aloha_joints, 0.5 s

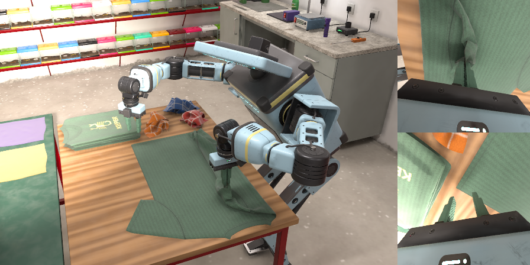R joints 128 34 -90 75 93 -93 -4, 624 -237 877, 1 0 -100, -71 71 0, 39. L joints 138 60 -100 132 97 -87 -19, 394 246 860, 0 0 -100, 100 0 0, 3. Torso joints 305. Base. Camera 857 1220 1693, -30 -81 -50, -93 36 -2
[2.407, 1.053, -1.749, 2.305, 1.692, -1.519, -0.334, 0.03, 2.242, 0.597, -1.572, 1.307, 1.622, -1.631, -0.074, 0.36, 0.305, 0.000, 0.000, 0.000]

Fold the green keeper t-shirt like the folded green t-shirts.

[2.535, 1.059, -1.679, 2.224, 1.856, -1.638, -0.407, 0.01, 2.244, 0.598, -1.571, 1.308, 1.623, -1.632, -0.074, 0.36, 0.304, 0.000, 0.000, 0.000]
